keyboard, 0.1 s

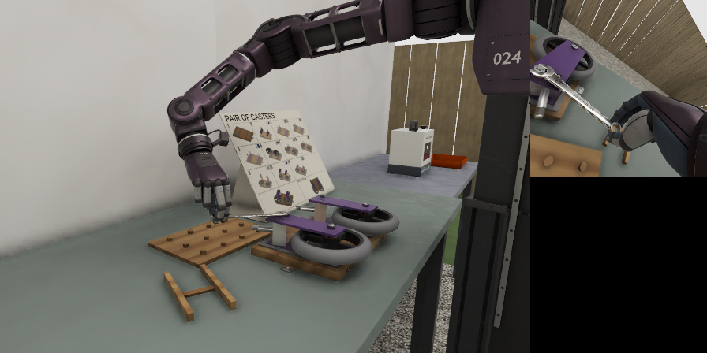R -87 209 640, 2 100 -2, 54 -3 -84, 12, tips 13 26 104, 19 51 105, 6 52 105, -8 36 47, -18 36 43. Base. Camera 307, 0 21 98, 100 -1 0

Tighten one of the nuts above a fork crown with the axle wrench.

> x12
